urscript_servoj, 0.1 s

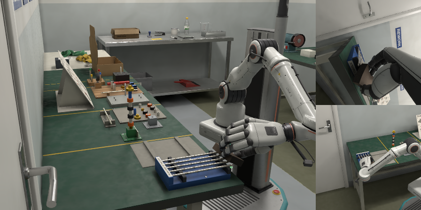R joints -68 39 86 -110 118 50, 491 391 58, 29 -71 -64, 87 -8 48, 44, tips 21 32 177, 30 98 178, 5 97 178, -18 90 173, -39 93 155. Torso joints 295. Base. Camera 1304 1076 600, -55 -77 -33, -81 58 0
servoj([-1.1835, 0.6756, 1.4963, -1.9159, 2.0671, 0.8691])
rq_move(172)
set_thumb([0.021, 0.032, 0.177])
set_index([0.030, 0.098, 0.178])
set_middle([0.005, 0.097, 0.178])
set_ring([-0.018, 0.090, 0.173])
set_little([-0.039, 0.093, 0.155])
set_torso([0.295])
set_base([0.000, 0.000, 0.0000])

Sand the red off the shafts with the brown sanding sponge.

servoj([-1.1753, 0.5874, 1.6461, -1.8912, 2.0338, 0.9412])
rq_move(200)
set_thumb([0.021, 0.038, 0.176])
set_index([0.030, 0.095, 0.178])
set_middle([0.006, 0.095, 0.177])
set_ring([-0.018, 0.091, 0.173])
set_little([-0.039, 0.094, 0.155])
set_base([0.000, 0.000, -0.0001])
